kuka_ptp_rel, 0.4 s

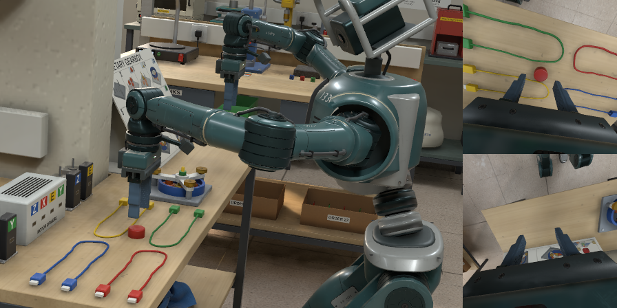R joints 119 56 -96 113 -68 101 -123, 386 -237 173, 0 0 -100, -1 100 0, 60. L joints 108 66 -104 102 -83 90 -145, 445 352 61, 0 0 -100, 0 100 0, 56. Torso joints 312. Base. Camera 38 1747 574, 16 -95 -26, -98 -19 9

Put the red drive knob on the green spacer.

L: PTP_REL {A1 -0.62, A2 0.11, A3 -0.23, A4 0.06, A5 -0.42, A6 -0.72, A7 -0.07}
